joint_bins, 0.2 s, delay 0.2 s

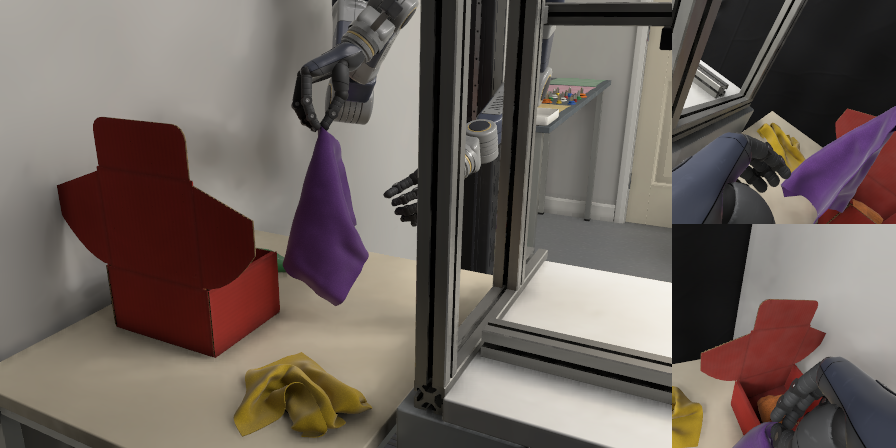R joints -28 38 -16 90 -37 -104 81, 539 -14 333, 35 12 -93, 64 -76 14, 0, tips 14 41 122, 20 55 125, 4 56 124, -12 52 122, -28 54 109. L joints 25 -33 -26 102 76 -9 -16, 422 63 183, 60 -71 -37, -76 -65 0, 49, tips 14 -15 124, 21 -79 125, 4 -79 126, -12 -80 122, -28 -81 110. Torso joints 742. Base. Camera 1452 559 549, -81 -49 -34, -51 86 -3

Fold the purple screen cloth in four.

128 128 128 129 128 128 128 0 128 128 128 128 128 128 128 128 128 128 128 128 128 128 128 109 141 120 113 108 163 162 113 128 127 128 128 129 128 128 129 128 128 128 128 127 129 129 128 128 128 128
